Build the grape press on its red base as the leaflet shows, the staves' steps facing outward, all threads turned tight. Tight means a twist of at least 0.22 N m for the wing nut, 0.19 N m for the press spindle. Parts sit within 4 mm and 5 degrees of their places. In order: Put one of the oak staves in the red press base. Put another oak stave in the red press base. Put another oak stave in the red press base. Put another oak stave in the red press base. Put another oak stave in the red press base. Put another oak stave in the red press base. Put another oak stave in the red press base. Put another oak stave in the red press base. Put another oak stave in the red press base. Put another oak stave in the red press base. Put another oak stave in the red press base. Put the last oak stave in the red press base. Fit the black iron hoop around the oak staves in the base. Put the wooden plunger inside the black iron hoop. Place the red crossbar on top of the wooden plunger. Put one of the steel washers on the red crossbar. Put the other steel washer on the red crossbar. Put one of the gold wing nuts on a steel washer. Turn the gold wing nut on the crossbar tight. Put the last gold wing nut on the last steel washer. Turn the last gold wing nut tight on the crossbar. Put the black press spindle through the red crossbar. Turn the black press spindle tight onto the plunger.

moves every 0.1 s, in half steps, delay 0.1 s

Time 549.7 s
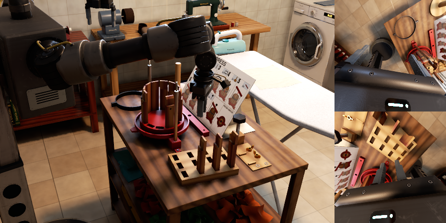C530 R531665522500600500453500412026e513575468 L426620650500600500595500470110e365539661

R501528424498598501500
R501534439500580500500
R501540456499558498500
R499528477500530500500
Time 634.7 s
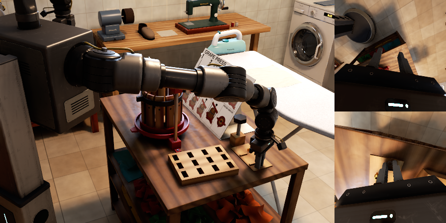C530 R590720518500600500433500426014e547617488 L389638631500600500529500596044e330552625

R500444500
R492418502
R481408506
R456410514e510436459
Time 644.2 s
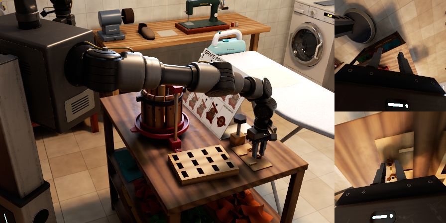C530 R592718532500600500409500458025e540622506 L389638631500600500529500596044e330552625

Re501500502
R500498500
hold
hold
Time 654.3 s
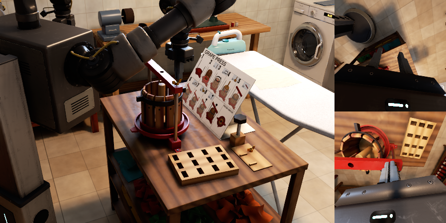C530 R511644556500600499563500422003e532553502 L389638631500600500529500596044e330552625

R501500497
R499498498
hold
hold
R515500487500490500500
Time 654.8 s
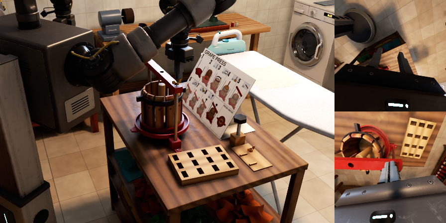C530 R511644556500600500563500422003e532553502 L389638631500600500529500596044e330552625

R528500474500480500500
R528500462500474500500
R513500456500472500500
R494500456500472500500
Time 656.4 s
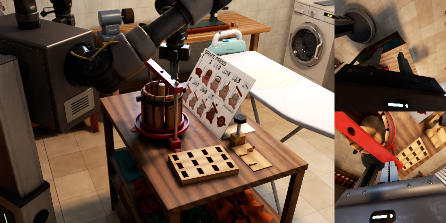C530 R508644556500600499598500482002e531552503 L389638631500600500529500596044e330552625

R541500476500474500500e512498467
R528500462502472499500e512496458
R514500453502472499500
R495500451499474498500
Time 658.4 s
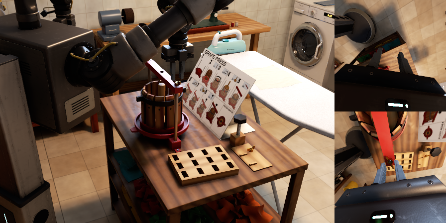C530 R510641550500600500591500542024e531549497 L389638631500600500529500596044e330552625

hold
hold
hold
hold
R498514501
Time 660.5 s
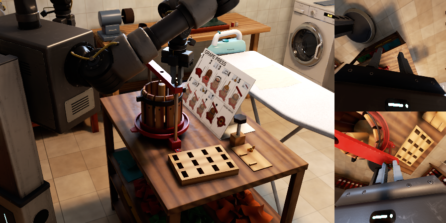C530 R509646551500600500585500447016e534554499 L389638631500600500529500596044e330552625

R500500500500526500500
hold
hold
R500500500500492500500
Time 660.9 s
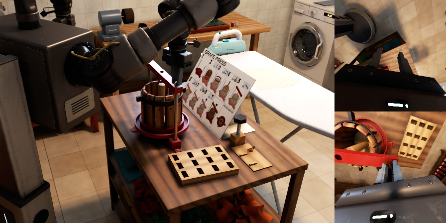C530 R509646551500600500570500428016e534554499 L389638631500600500529500596044e330552625

R500500500500480500510
R500500500500480500500
hold
hold
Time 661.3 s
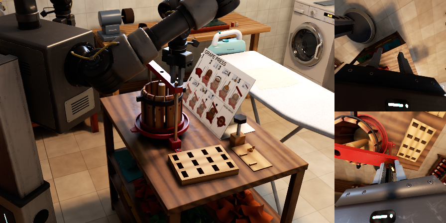C530 R509646551500600500576500436026e534554499 L389638631500600500529500596044e330552625

R500496500
R502474508500504500500e489480497
R506456519500512500500
R524478541500532500500
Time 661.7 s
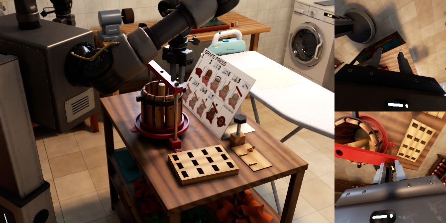C530 R510643552500600500575500434026e533553498 L389638631500600500529500596044e330552625

R546520552500550500500
R576550526500558500500
R596558486500556500523
R606560456500556500500e540546454
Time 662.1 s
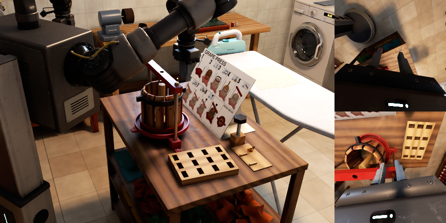C530 R520647558500600500550500413026e533556502 L389638631500600500529500596044e330552625

R603558448502556499500e535544451
R602556451501554497500e532546454
R599556456499554498500e534564456
R600556458499554498500
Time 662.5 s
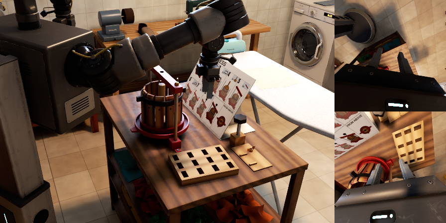C530 R541659549499600500514500401049e541565493 L389637630500600500529500596044e330552625

R601560455500554500500
R600562458499554498500
R595568463499556498500e516562491
R589580478499558498500e513570506
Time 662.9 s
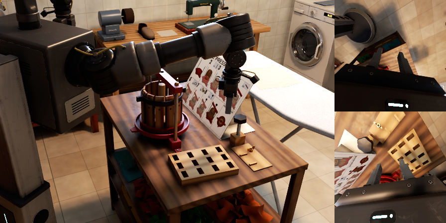C530 R562671540499600500475499403049e546577486 L389638631500600500529500596044e330552625

R581590491501558497500e508578525
R573600506501556497500e502588539
R566606515499556498500
R559608519499554498500
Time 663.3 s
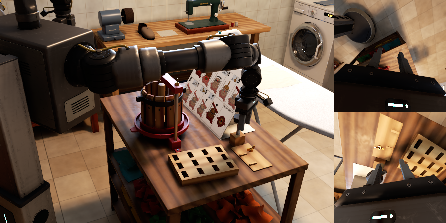C530 R578690539499600500439499421049e548593490 L389638631500600500529500596044e330552625

R553604521501550497500
R537592518501538497500
R523574514502524499500
R509544510
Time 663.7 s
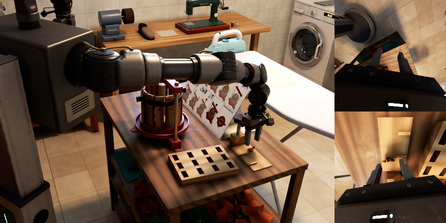C530 R587710541499600499417499444049e542612506 L389638631500600500529500596044e330552625

R504516505
R501502502501500497500
hold
hold
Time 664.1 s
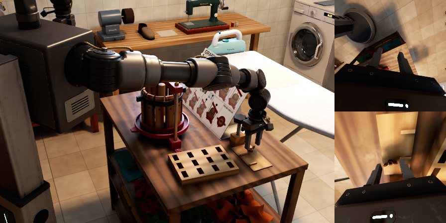C530 R588714542500600500416500446049e539619512 L389638631500600500529500596044e330552625

hold
hold
R501512502500498500500
R501522502500496500500
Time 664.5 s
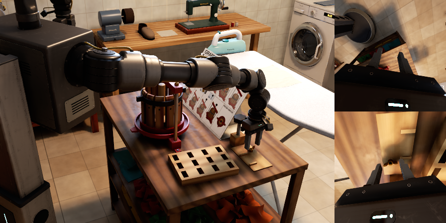C530 R588714542500600500416500446049e539619511 L389638631500600500529500596044e330552625

hold
R501506502500498500460
R500502500500500500460
R499500498500500500460
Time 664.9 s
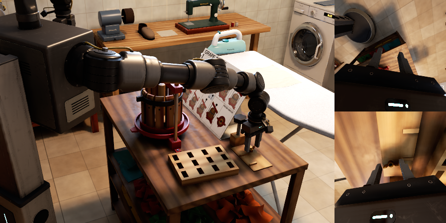C530 R588717543500600500417500444042e537622514 L389638631500600500529500596044e330552625

R499500498500500500490
R500494500500500500490
R500470500500500500490
R500440500
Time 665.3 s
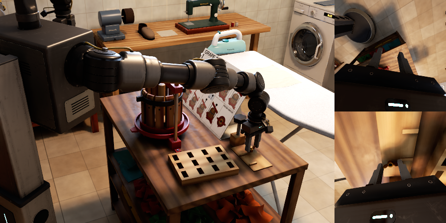C530 R588716542500600500417500444041e537622514 L389638631500600500529500596044e330552625

R493416498
R480406498
R457402497e531414427
R434402498e528414424
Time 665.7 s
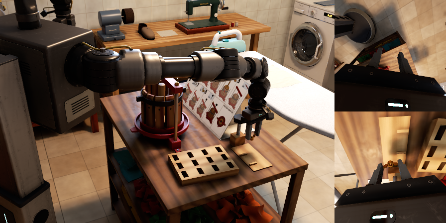C530 R586699542500600500417501444040e544609505 L389638631500600500529500596044e330552625

R416404508
R409410523e505434469
R412422545e494438506
R416430567e484442541
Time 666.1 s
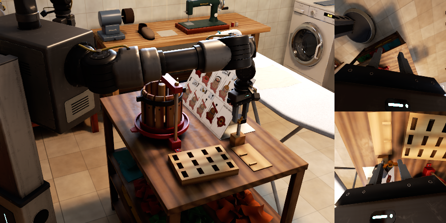C530 R570681545501600501417501444040e547593492 L389637631500600500529500596044e330552625

R419438581e476448562
R421440588e469450573
R421444588e462448577
R421444588
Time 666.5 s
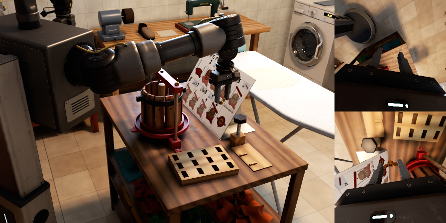C530 R554668561500600500417500444040e543582502 L389638631500600500529500596044e330552625

R419446589e450454579
R421450588e442456582
R420452593
R419456593
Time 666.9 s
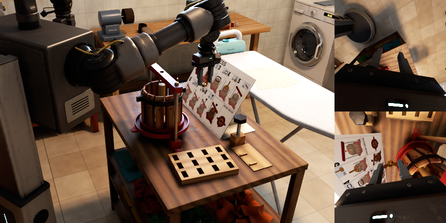C530 R538657579500600500417500444040e533572518 L389638631500600500529500596044e330552625

R418460591e422472584
R415462590e413472582
R409460584e412478574
R400460576e413486568
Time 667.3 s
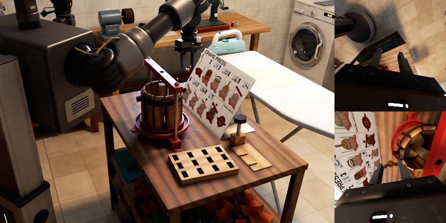C530 R521649598500600499417499444040e517567536 L389638631500600500529500596044e330552625

R394462563e412476553
R388464550e415472542
R382464538
R384468531
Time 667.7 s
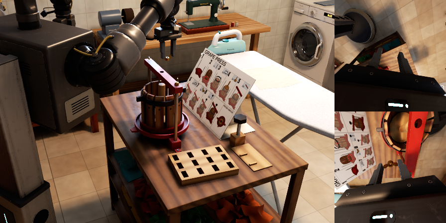C530 R499641610500600499417500444040e500562547 L389638631500600500529500596044e330552625

R408484521e445484520
R441504513e466490511
R475510506
R494506502
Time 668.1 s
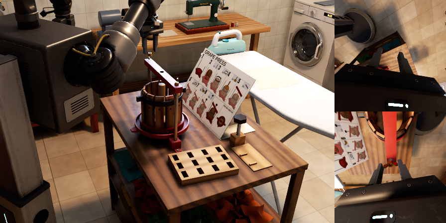C530 R482639614500600500417500444040e488559552 L389638631500600500529500596044e330552625

hold
hold
hold
R499506498497500499500
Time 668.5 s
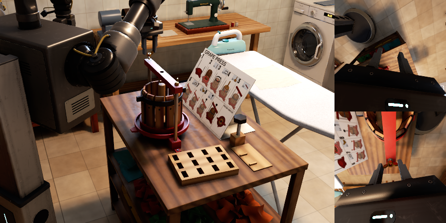C530 R482640614500600500417499444040e488560552 L389638631500600500529500596044e330552625

R501514497497500497500
R502518499497500497500
R502518499
hold
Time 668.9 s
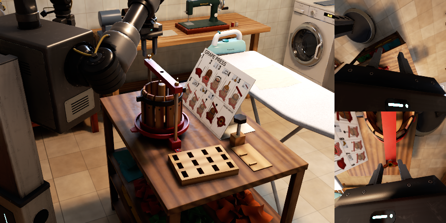C530 R482642614501600498417500444040e487561553 L389638631500600500529500596044e330552625

hold
hold
R502502499500500500510
R502502499500500500507
hold
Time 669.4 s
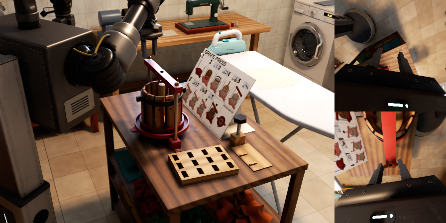C530 R482643614501600498417500444040e487562553 L389638631500600500529500596044e330552625

hold
R501498497
R510496484503500501500
R518494471505500503500
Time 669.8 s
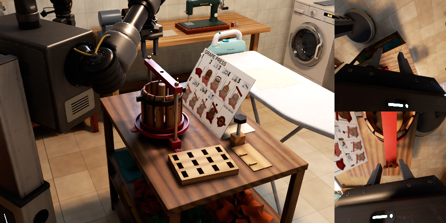C530 R482643614501600498417500444047e487562553 L389638631500600500529500596044e330552625

R514494472
R503498484
hold
hold
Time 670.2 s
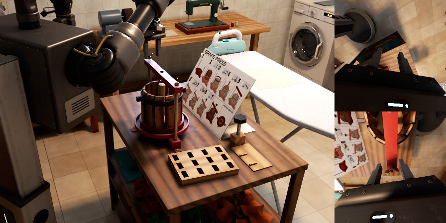C530 R485642609500600500417500444047e495560549 L389637631500600500529500596044e330552625

R496500501500500500460
R499500498500500500460
R503500497500500500460
R504498499500500500470
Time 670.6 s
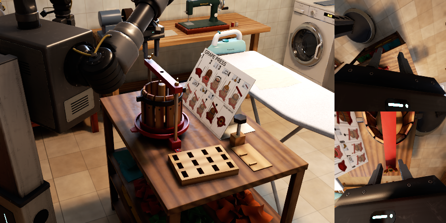C530 R484643610500600500417500444036e495560549 L389638631500600500529500596044e330552625

R500498500
R498500501
R496500499
R482500495500496500500
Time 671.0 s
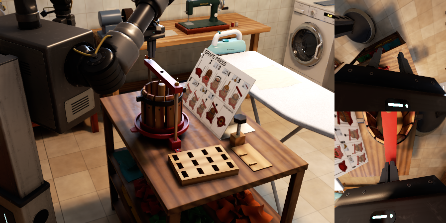C530 R484642610500600500417500444003e495560549 L389638631500600500529500596044e330552625

R467500496500490500500
R460502506500486500500
R463500522500486500500
R476500537500486500500
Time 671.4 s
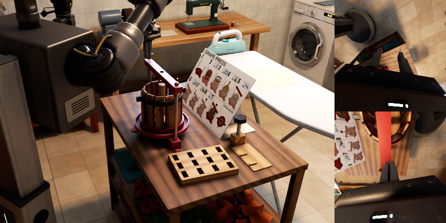C530 R479643609500600500420500440003e492559550 L389638631500600500529500596044e330552625

R487500546500486500500
R504502547500486500500
R523502539500486500500
R538500528502486499500
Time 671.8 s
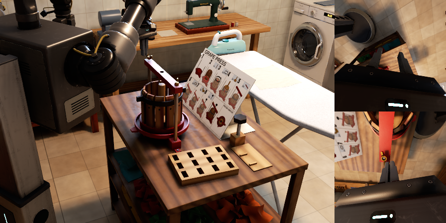C530 R476643617500600499426500432002e482562555 L389638631500600500529500596044e330552625

R548500512502486499500
R548500491500488500500
R541500476500488500500
R530500461500488500500
